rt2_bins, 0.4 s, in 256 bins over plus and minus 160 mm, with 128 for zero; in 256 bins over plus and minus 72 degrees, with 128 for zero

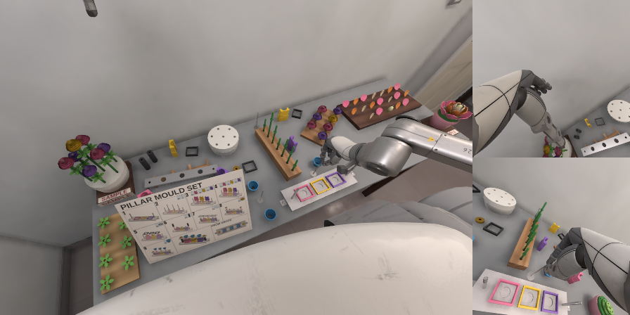R 361 -440 196, 6 0 -100, 99 -14 6, 0, tips 17 42 134, 17 59 135, 7 47 76, -10 44 68. L 636 78 643, 0 0 -100, -100 0 0, 104, tips 9 10 133, 25 -112 135, 6 -113 135, -11 -113 131. Base. Head -19 57. Camera 120 -25 782, 51 -17 -84, -32 -95 0

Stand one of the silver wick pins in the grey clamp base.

0 112 62 114 128 128 101 255 128 128 128 128 128 128 128 128 128 128 128 128 128 128 128 128 128 128 0 128 128 128 128 128 128 128 128 128 128 128 128 128 128 128 128 128
